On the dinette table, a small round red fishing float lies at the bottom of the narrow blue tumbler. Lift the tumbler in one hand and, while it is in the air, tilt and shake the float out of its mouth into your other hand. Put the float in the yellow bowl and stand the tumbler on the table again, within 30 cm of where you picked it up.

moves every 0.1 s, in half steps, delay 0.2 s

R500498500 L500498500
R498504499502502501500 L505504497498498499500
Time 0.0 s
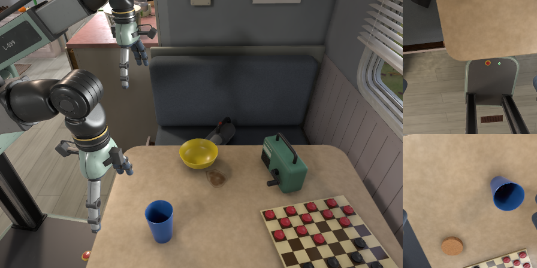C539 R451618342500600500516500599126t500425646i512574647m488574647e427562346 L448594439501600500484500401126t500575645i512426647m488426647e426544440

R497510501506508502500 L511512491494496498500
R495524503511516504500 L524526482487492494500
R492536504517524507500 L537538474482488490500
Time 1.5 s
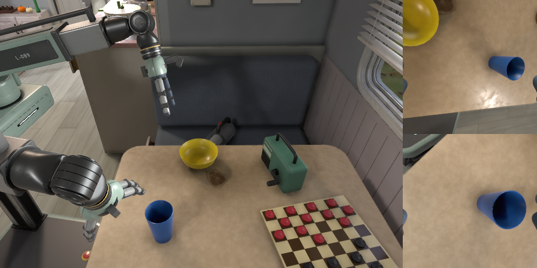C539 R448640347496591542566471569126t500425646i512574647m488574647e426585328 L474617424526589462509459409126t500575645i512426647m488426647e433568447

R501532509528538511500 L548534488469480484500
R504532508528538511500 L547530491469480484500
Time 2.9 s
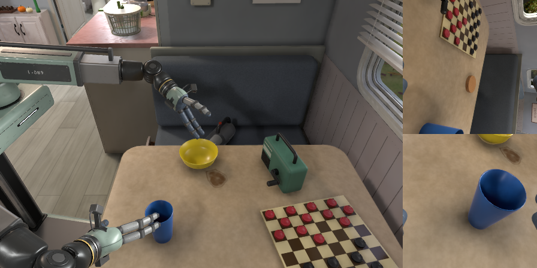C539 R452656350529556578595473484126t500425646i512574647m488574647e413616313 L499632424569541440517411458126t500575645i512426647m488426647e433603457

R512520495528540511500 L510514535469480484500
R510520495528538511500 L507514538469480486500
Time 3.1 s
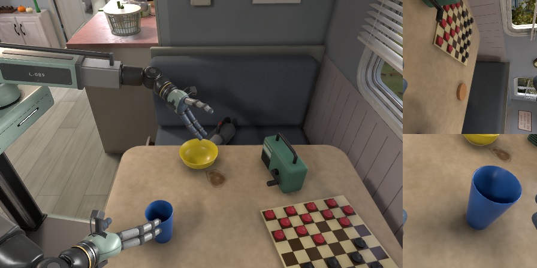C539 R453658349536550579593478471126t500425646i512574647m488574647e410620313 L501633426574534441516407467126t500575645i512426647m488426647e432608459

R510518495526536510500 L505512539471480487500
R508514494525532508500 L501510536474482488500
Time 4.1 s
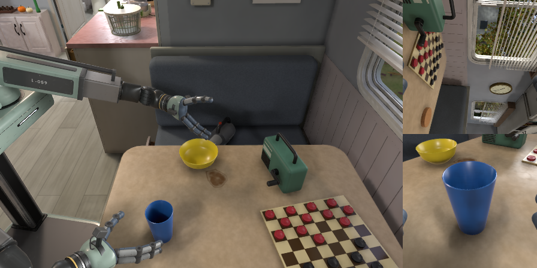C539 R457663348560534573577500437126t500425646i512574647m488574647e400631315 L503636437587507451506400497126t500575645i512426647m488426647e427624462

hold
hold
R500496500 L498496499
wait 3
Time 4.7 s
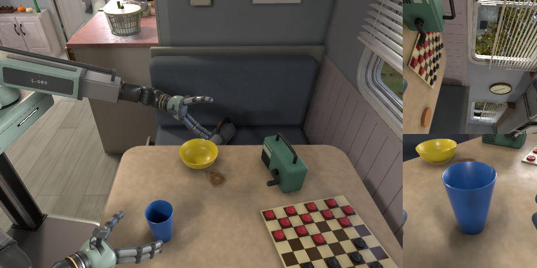C539 R457662348560534573577500437126t500425646i512574647m488574647e400631315 L503636437587507451506400497126t500575645i512426647m488426647e426624462

R503502503t500501500i500499500m500499500
R516514517t500512500i500488500m500488500
R530530537
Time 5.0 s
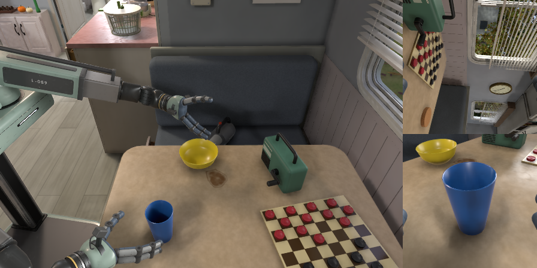C539 R457662348560534573577500437126t500425646i512574647m488574647e400631315 L503636437587507451506400497126t500575645i512426647m488426647e426624462

R545544552t500511499i500489499m500489499
R551552560t500507499i500490499m500490499
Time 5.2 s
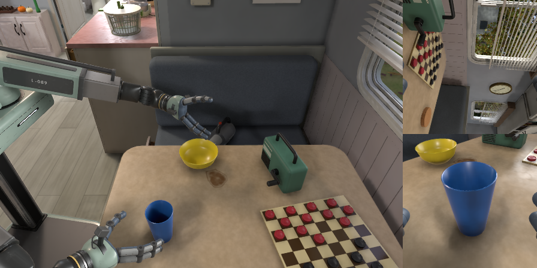C539 R458664350560534573577500437119t500431646i512567647m488567647e401632315 L503636437587507451506400497126t500575645i512426647m488426647e426624462

R546548554t500506500i500489500m500489500
R538538545t500506500i500488500m500488500
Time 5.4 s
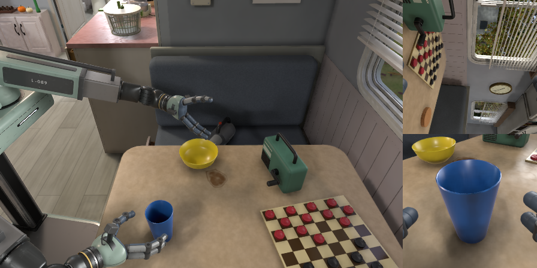C539 R462667354560534573577500437106t500438646i512561647m488561647e404635318 L503636437587507451506400497126t500575645i512426647m488426647e426624462

R526526531t500506500i500488500m500488500
R515516519t500507500i500488500m500488500
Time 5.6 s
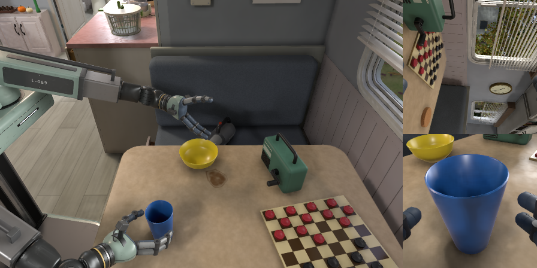C539 R466672359560534573577500437096t500441646i512554647m488554647e408639322 L503636437587507451506400497126t500575645i512426647m488426647e426624462

R507508511t500508500i500488500m500488500
Rt500509500i500495500m500495500
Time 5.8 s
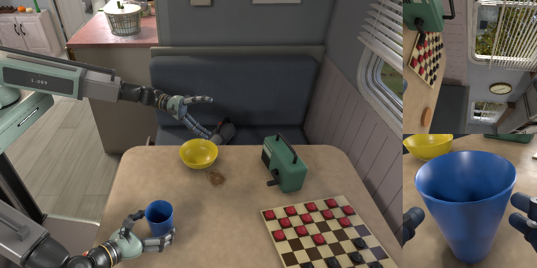C539 R468674361560534573577500437085t500445646i512547647m488547647e410641324 L503636437587507451506400497126t500575645i512426647m488426647e426624462

Rt500509500i500495500m500495500
R500498500t500509500i500496500m500496500
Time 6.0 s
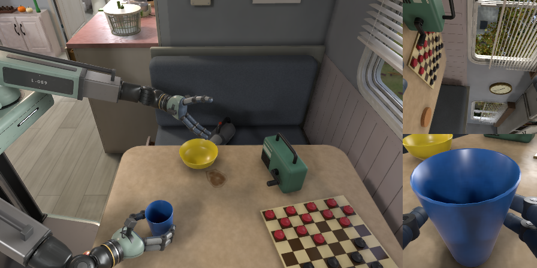C539 R469675362560534573577500437074t500449646i512540647m488540647e411642325 L503636437587507451506400497126t500575645i512426647m488426647e426624462

Rt500509500
Rt500500499i500497500m500497500
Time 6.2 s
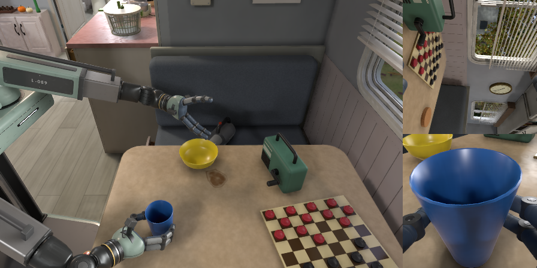C539 R469675362560534573577500437067t500455646i512539647m488539647e411642326 L503636437587507451506400497126t500575645i512426647m488426647e426624462

Rt500502500i500494500m500495500
Rt500505499i500491499m500493499
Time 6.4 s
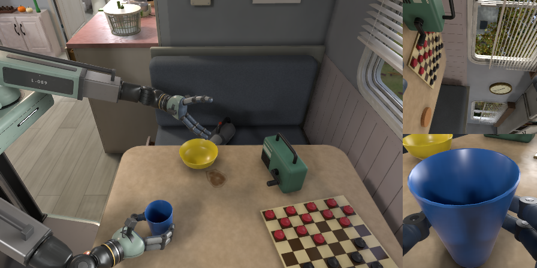C539 R469675362560534573577500437061t500459646i512538647m488537647e411642326 L503636437587507451506400497126t500575645i512426647m488426647e426624462

Rt500508500m500493499
Rt500510499i500492499m500493499
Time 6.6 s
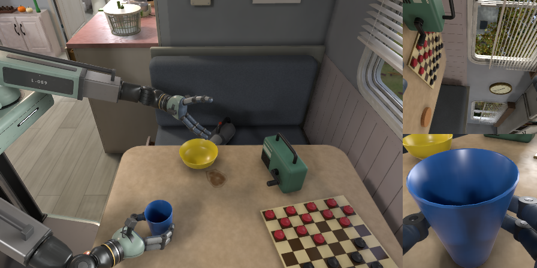C539 R469675362560534573577500437061t500457645i512536647m488535647e411642326 L503636437587507451506400497126t500575645i512426647m488426647e426624462

R502490501
R504474499t500510499
R515452505497498497500
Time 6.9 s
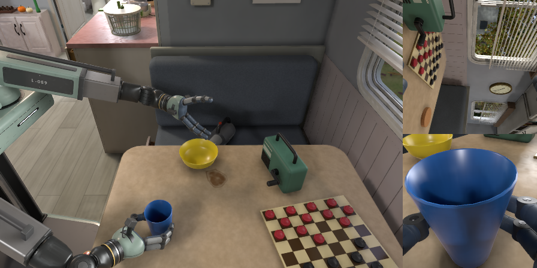C539 R469675362560534573577500437059t500458645i512535647m488534646e411642326 L503636437587507451506400497126t500575645i512426647m488426647e426624462

R532432512494498492500
R555420525490498484500
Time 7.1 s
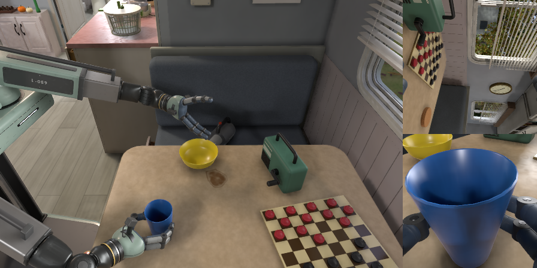C539 R469673362560534573577500437059t500458645i512535647m488534646e412641326 L503636437587507451506400497126t500575645i512426647m488426647e426624462

R574420540486496479500
R588430553483496474500
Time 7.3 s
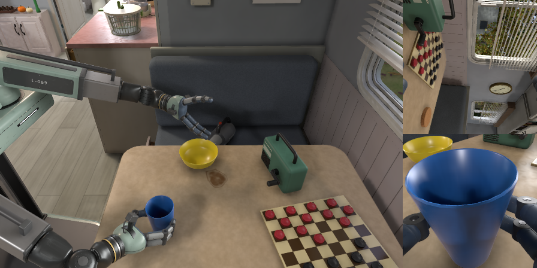C539 R471668363560534572578498437059t500458645i512535647m488534646e413637326 L503636437587507451506400497126t500575645i512426647m488426647e426624462

R596440563480496469500
R598452570479496466500
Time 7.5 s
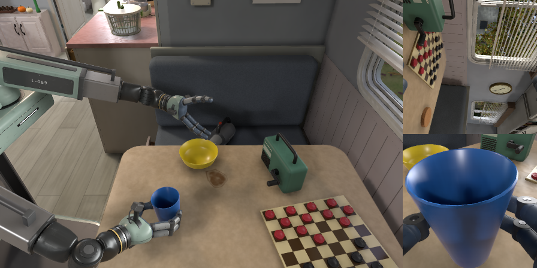C539 R476662365561534572578491438059t500458645i512535647m488534646e417632329 L503636437587507451506400497126t500575645i512426647m488426647e426624462

R597460578477496466500
R595466584475494465500
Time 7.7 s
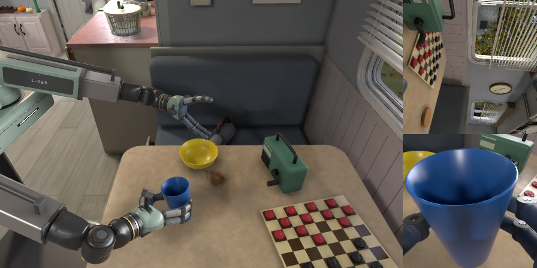C539 R484657370563533571578482440059t500458645i512535647m488534646e423628333 L503636437587507451506400497126t500575645i512426647m488426647e426624462

R592472589476494463500
R586476594476494463500
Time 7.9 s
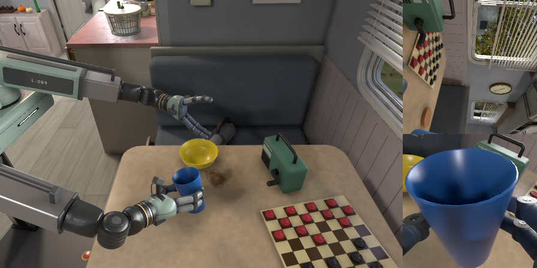C539 R493653377565531570576470443059t500458645i512535647m488534646e430626339 L503636437587507451506400497126t500575645i512426647m488426647e426624462

R581480596476496461500
R574484600475496461500 L501498498
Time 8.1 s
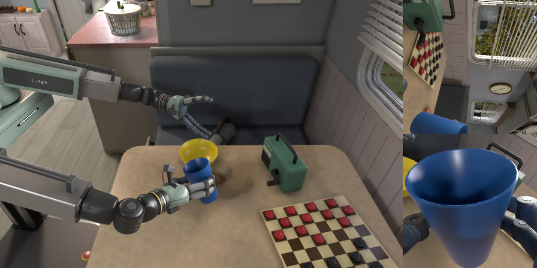C539 R500651384566529569574459447059t500458645i512535647m488534646e436626345 L503636437587507451506400497126t500575645i512426647m488426647e426624462

R567488600475494461500
R556490601474494463500
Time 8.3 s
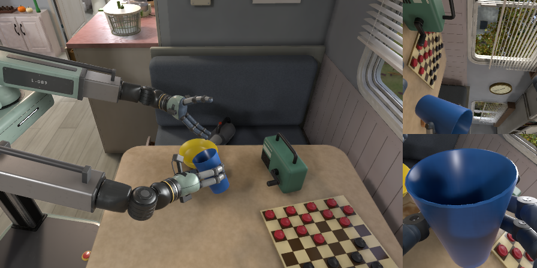C539 R508649392568527568569447451059t500458645i512535647m488534646e442626352 L503636437587507451506400497126t500575645i512426647m488426647e426624462

R549492599474494463500
R537496595474496463500
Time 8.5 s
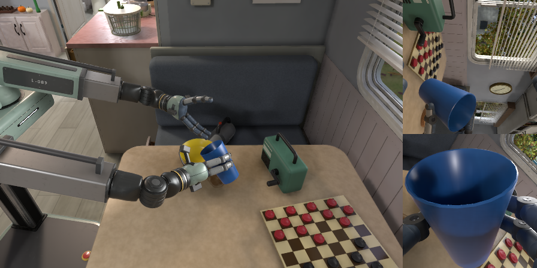C539 R513648400570524567564436456059t500458645i512535647m488534646e447626359 L503636437587507451506400497126t500575645i512426647m488426647e426624462

R527500590475494461500
R516504578476494463500
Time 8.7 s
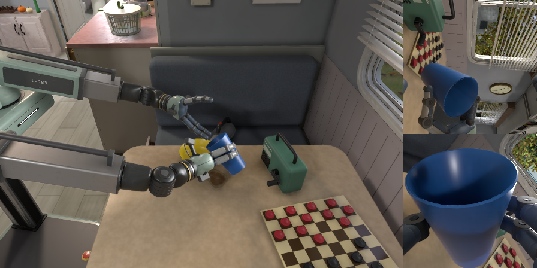C539 R518648409571521567557427463059t500458645i512535647m488534646e450627367 L503636437587507451506400497126t500575645i512426647m488426647e426624462

R504506562478496468500
R497506543483496474500
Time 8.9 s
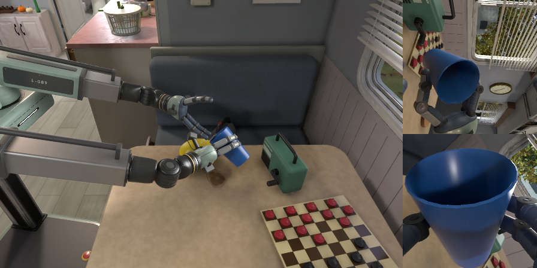C539 R521648416572519566549418469059t500458645i512535647m488534646e452629373 L503636437587507451506400497126t500575645i512426647m488426647e426624462

R491506529488498479500
R491504514492498487500
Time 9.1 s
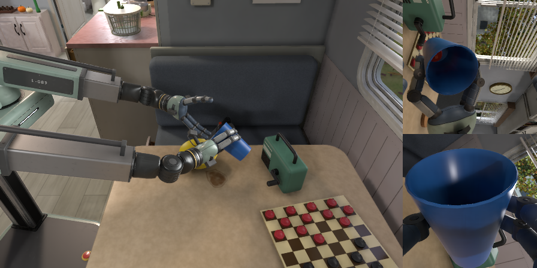C539 R522648422573516566541412476059t500458645i512535647m488534646e453631378 L503636437587507451506400497126t500575645i512426647m488426647e426624462

hold
hold
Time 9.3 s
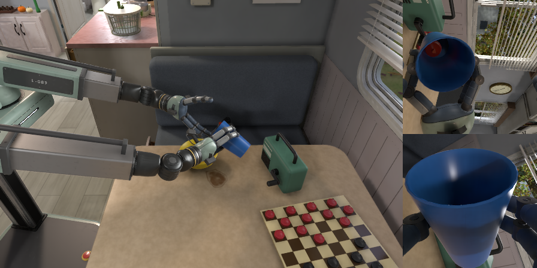C539 R521649425573514567535409480059t500458645i512535647m488534646e453633381 L503636437587507451506400497126t500575645i512426647m488426647e426624462

hold
hold
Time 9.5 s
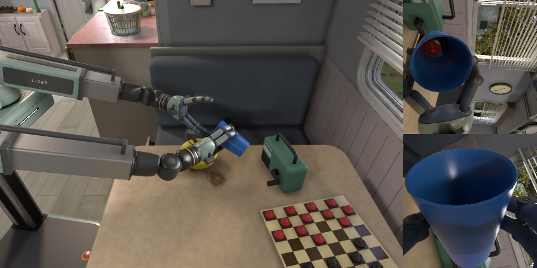C539 R520649426574513566533407481059t500458645i512535647m488534646e452633382 L503636437587507451506400497126t500575645i512426647m488426647e426624462

Lt500502499i500498499m500498499
Lt500509495i500491496m500491496
Lt500518488i500481489m500481489
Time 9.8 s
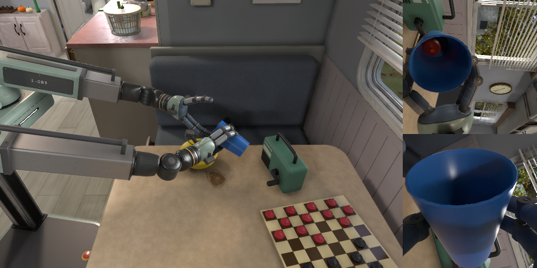C539 R520649426573513567533407482059t500458645i512535647m488534646e452633382 L503636437587507451506400497126t500575645i512426647m488426647e426624462

Lt500524483i500476485m500476485
Lt500520484i500479485m500479485
